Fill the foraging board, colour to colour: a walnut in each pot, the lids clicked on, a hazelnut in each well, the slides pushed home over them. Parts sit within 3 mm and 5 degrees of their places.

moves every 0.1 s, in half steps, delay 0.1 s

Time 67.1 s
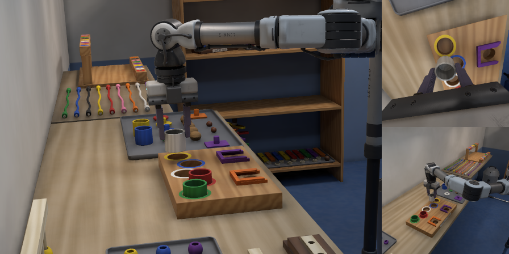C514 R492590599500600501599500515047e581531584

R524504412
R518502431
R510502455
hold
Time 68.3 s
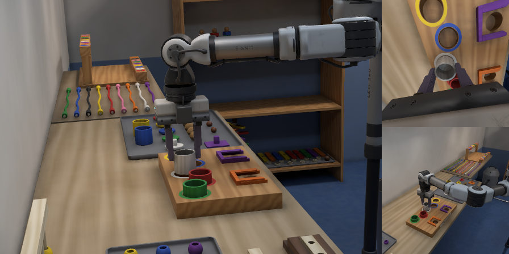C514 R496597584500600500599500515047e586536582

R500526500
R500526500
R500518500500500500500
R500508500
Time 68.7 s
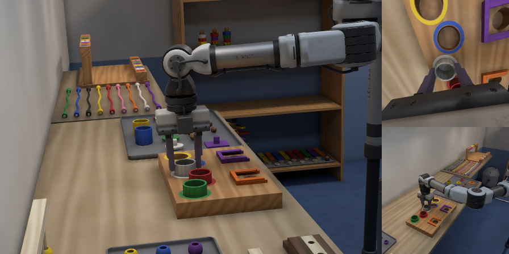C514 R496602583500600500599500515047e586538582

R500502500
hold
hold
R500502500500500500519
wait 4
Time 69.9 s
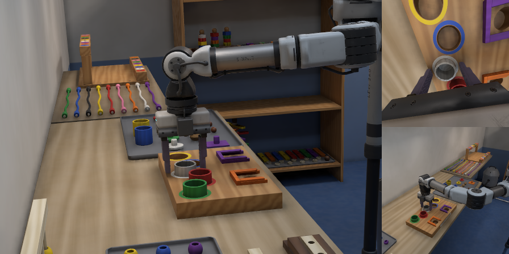C514 R496600583500600500599500515066e586536582

R482446554
R472462582
R468482597
R468496603
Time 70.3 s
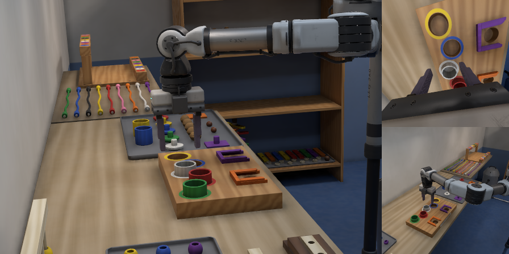C514 R492591596500600500599500515066e580532584

R467502604e450504520
R467504604e448506523
R465504606
R467504604
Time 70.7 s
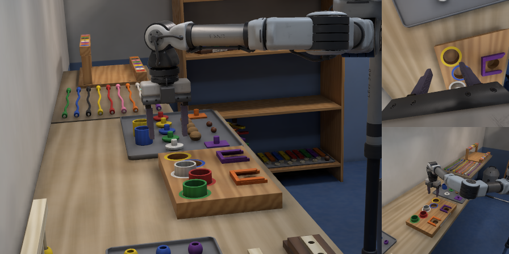C514 R485591618500600500599500515066e569532590

R467502604
R467502604
R467502604
R465504603
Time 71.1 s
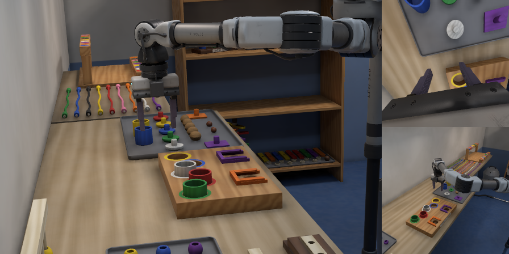C514 R478592640501600500599500515066e556532598

R465504603
R467504601500500503500
R468508600
R474514584
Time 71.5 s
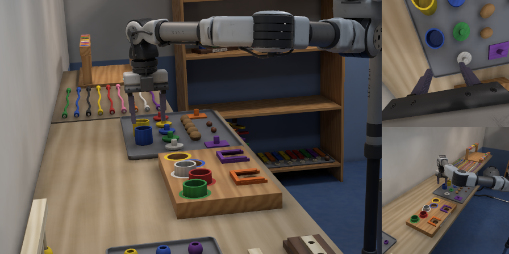C514 R471593662500600500599500515066e543532611

R481524561
R489522533
R494512513
R499502501
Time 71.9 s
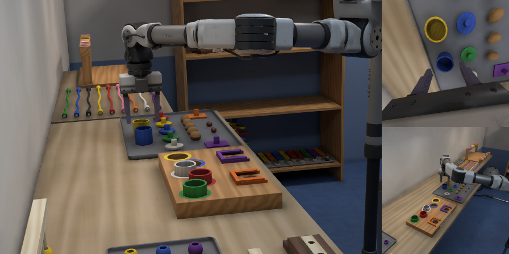C514 R467597673500600500599500515066e538534617

hold
hold
hold
R500520500
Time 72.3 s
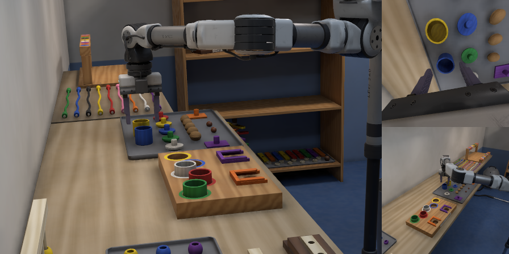C514 R467597673500600500599500515066e538534617

R500538500
R501540501
R500528500
R500514500
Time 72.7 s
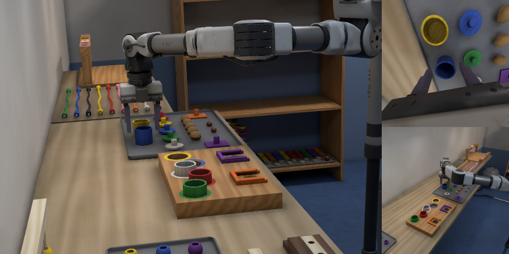C514 R467604673500600500599500515066e538538616

hold
hold
R501500499500500500471
hold
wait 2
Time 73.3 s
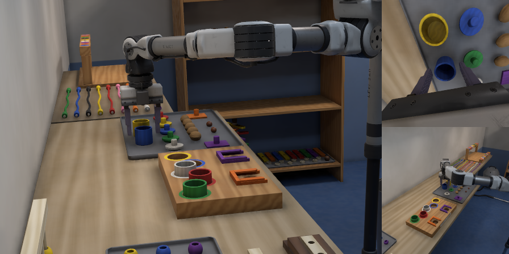C514 R467605673500600500599500515066e538538616

hold
hold
R500496500
R500476500
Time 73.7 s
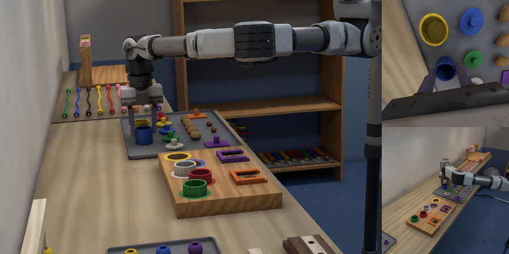C514 R467604673500600500599500515047e538538616

R502454494
R514444467
R527446436
R536462417500500497500
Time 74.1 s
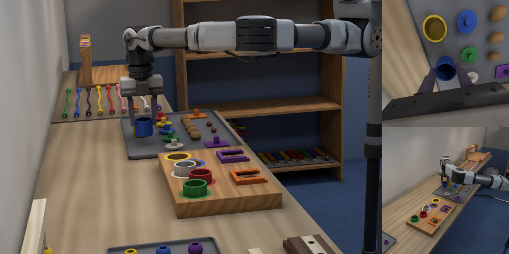C514 R469595668499600500599501515047e542532611

R540476410
R542486407
R541488405
R541492405e566504446
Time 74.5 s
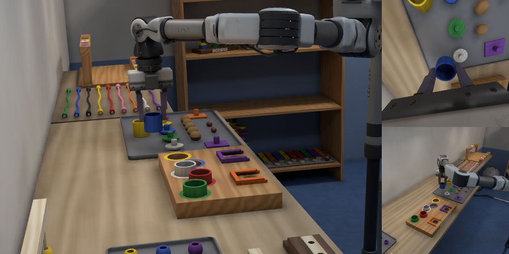C514 R478590649500600500599500515047e556530599

R541494405
R541498405
R541498405
R542500404
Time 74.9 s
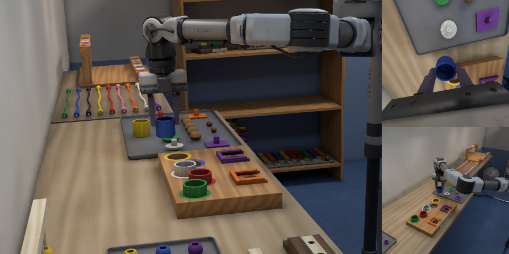C514 R486589629500600500599500515047e570531589

R541500405
R540500407
R537502413
R533504430
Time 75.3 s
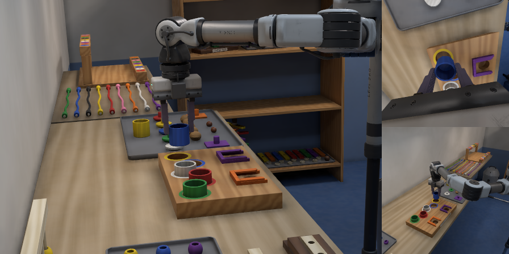C514 R495589609500600500599500515047e583531583

R522506450
R511504472
hold
R500500500
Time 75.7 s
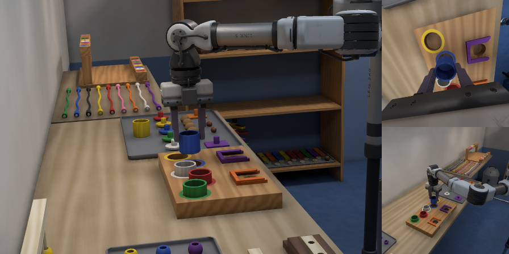C514 R499590600500600500599500515047e588532582

hold
R500504500
R500518500
R501534499
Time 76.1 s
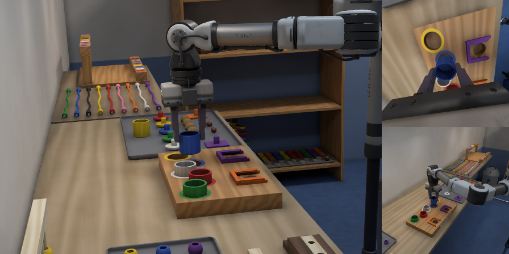C514 R499591600500600500599500515047e588532582

R501536499
R500532500
R499528501
R500526500
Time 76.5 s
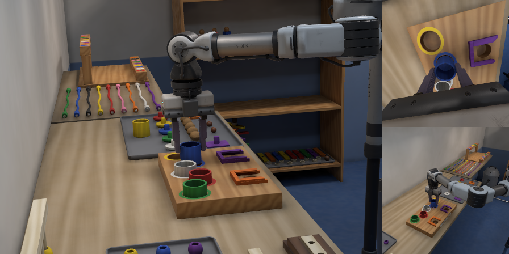C514 R499598600500600500599500515047e587536582

R500522500
R500518500
hold
hold
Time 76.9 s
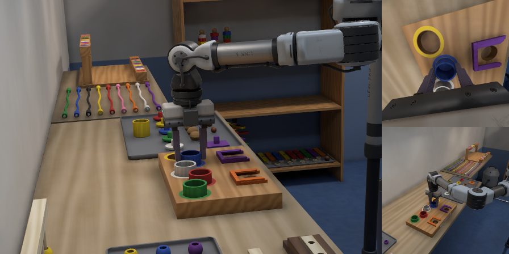C514 R499602600500600500599500515047e587538581

R500500500
hold
R500500500500500500519
hold
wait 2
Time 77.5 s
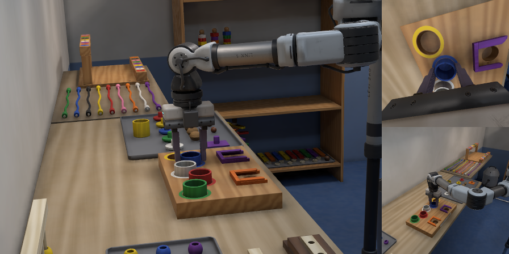C514 R499602600500600500599500515062e587538581

hold
hold
R500496500
R500474500
R499450507
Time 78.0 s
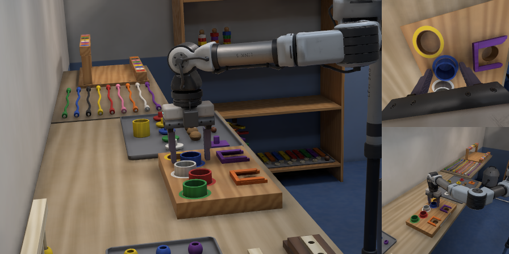C514 R499602600500600500599500515066e587536582

R487444539
R472452574
R462474597
R458492605
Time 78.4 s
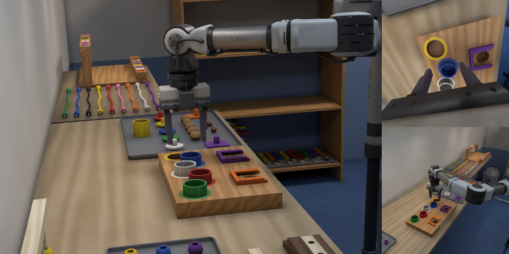C514 R495591610500600500599500515066e580531585

R460502609
R460502609
R460504609
R458504607
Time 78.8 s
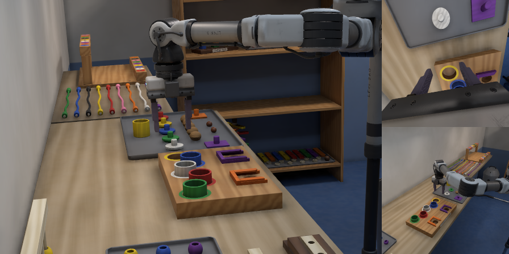C514 R487591633500600500599500515066e564530592

R458504607
R460502609
R461502607
R460502606
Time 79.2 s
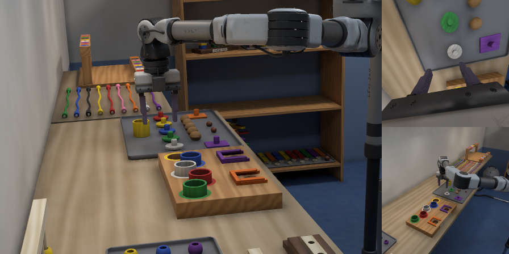C514 R478592656501600500599499515066e549531605

R458504607
R460504609
R461506604
R463510596
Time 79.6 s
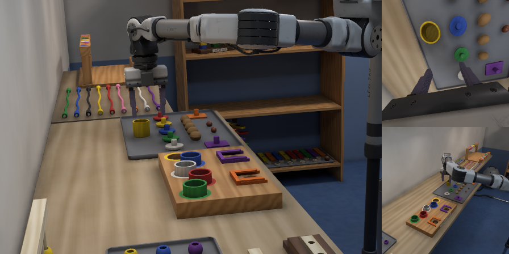C514 R470592679501600500599499515066e535532621

R472518574
R482524551
R492518525
hold
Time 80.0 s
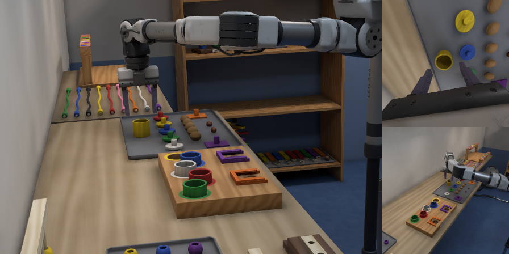C514 R464596693501600500599499515066e529534631

hold
hold
hold
hold
R500520500501500501500
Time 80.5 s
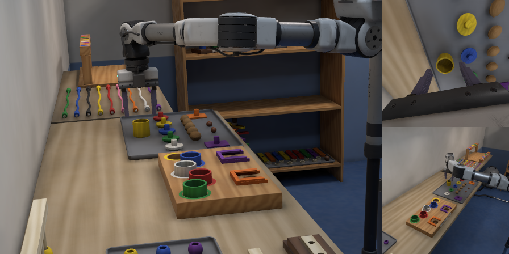C514 R464597693501600500599499515066e530534631

R500538500
R499540499
R499528499
R500516500
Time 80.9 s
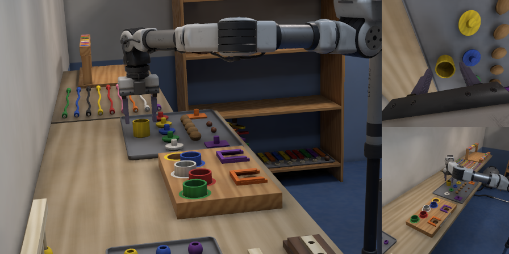C514 R464603693500600500599500515066e529538631

hold
hold
hold
R500498500499500501471
hold
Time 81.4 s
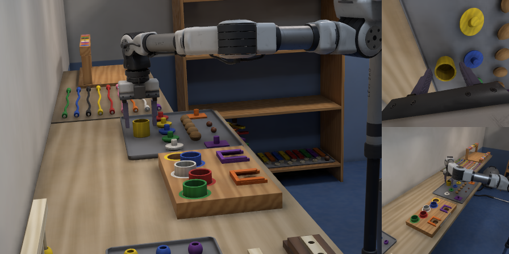C514 R464605693500600500599500515066e529538631

R500500500500500500500
hold
hold
hold
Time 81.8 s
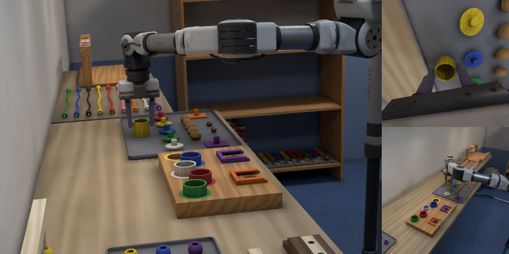C514 R464605693500600500599500515048e529538631

R501486499
R501462499
R507448480e512480481
R519448445
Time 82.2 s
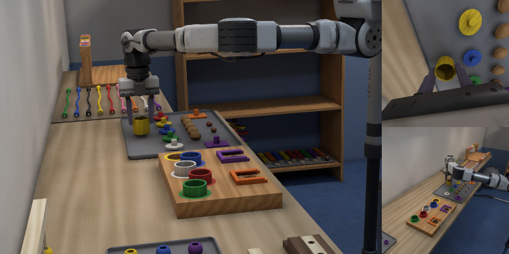C514 R464599693500600500599500515047e530535629

R529458416
R532474403
R535486400
R535490400
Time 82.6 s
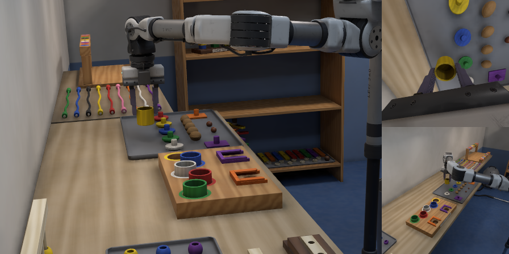C514 R470592675499600500599501515047e541532614

R535490400
R535492400
R535494397
R535494397
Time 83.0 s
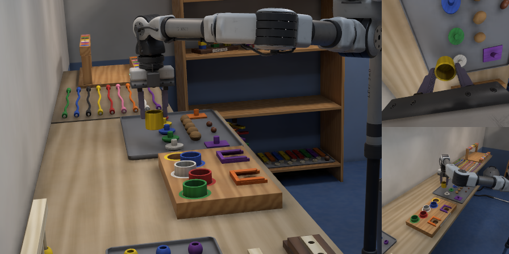C514 R478590654499600500599501515047e554530600

R535496397
R535498400499500499500
R534498402
R532498403
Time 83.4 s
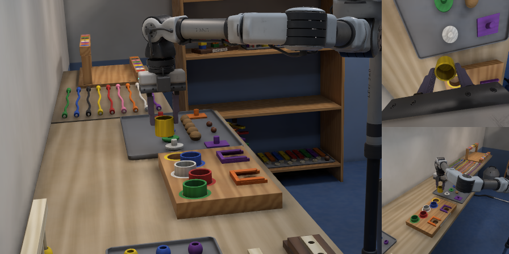C514 R485589632499600500599501515047e568530590

R530502415
R523506435
R515506459
R506504481
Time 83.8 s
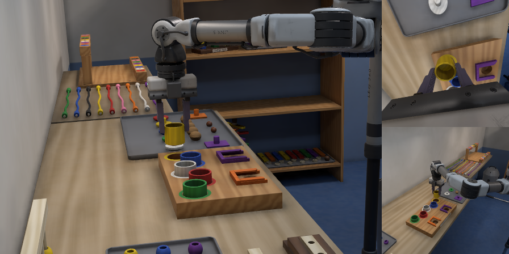C514 R491590616499600500599501515047e577531586

hold
hold
hold
R499518501
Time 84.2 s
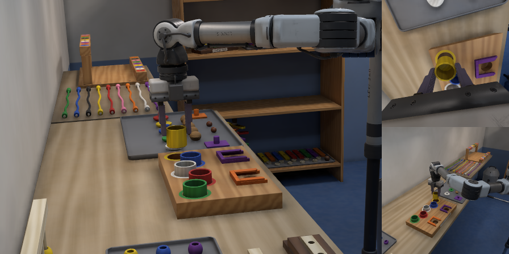C514 R491590615500600500599501515047e577531586

R499536501501500499500
R500540500
R500530500
R501526501
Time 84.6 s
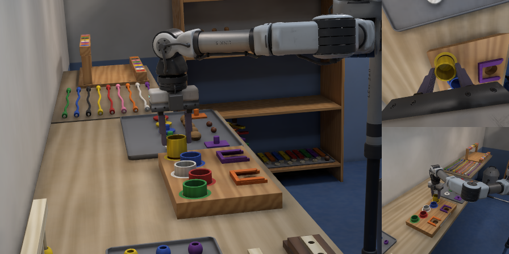C514 R491597615500600500599500515047e577534586

R501526501e499518499
R500530500e499520499
R499520499e499516499
R500508500e501508499
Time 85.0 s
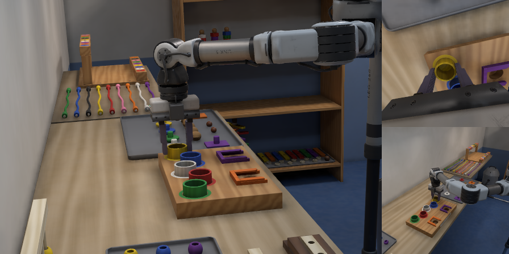C514 R491602615501600500599499515047e576538585

hold
hold
hold
R500500500500500500511
hold
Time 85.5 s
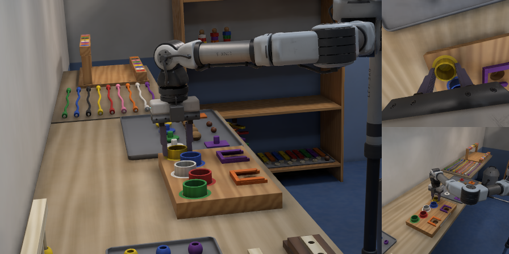C514 R491602615500600500599500515047e577538585

hold
hold
R500496500
R500474500500502500500
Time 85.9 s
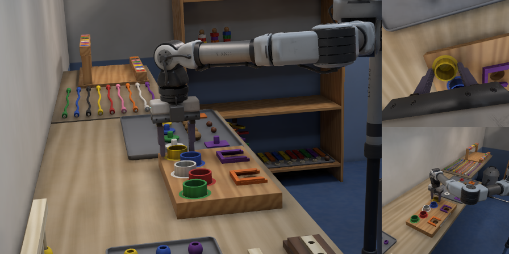C514 R491602615500600500599500515058e577538585

R500450506500504500500
R501444538500510500500
R505452573500514500500
R506472599500516500500
